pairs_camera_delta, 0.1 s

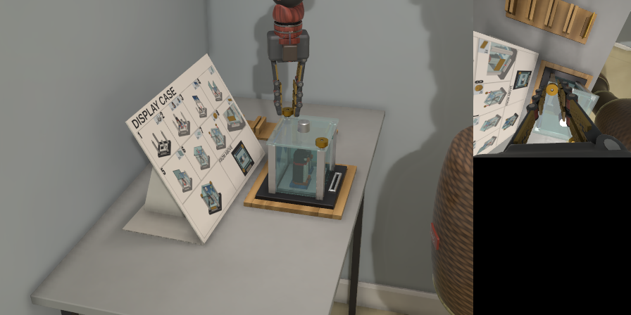R 121 -122 1544, 3 88 47, 100 -5 2, 25. Base. Camera 794, -3 -88 -47

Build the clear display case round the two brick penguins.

position x=+0 y=+0 z=+1 rotation rx=+0.8 ry=+23.9 rz=+12.6 grip=-25 | base forward=+0 left=+0 turn_left=+0.0
